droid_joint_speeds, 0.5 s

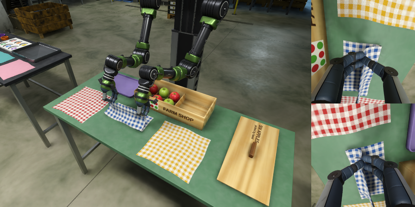R joints -10 24 90 -10 -76 -166, 659 -139 82, -2 0 -100, -100 9 2, 0, tips 0 -5 141, 12 7 144, -12 8 144. L joints -14 25 89 -12 -76 -163, 655 97 83, -1 0 -100, 100 6 -1, 0, tips 0 4 141, 12 -5 144, -12 -6 144. Torso joints 637. Base. Camera 1244 546 772, -65 -41 -64, -53 85 0

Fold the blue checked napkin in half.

[-0.01, -0.17, 0.07, 0.00, 0.09, 0.02, 1.00, 0.000, 0.000, 0.000, 0.000, 0.000, 0.000, 0.000, 0.000, 0.000, -0.02, -0.17, 0.07, -0.01, 0.08, 0.03, 1.00, 0.000, 0.000, 0.000, 0.000, 0.000, 0.000, 0.000, 0.000, 0.000, 0.000, 0.000, 0.000, 0.000]
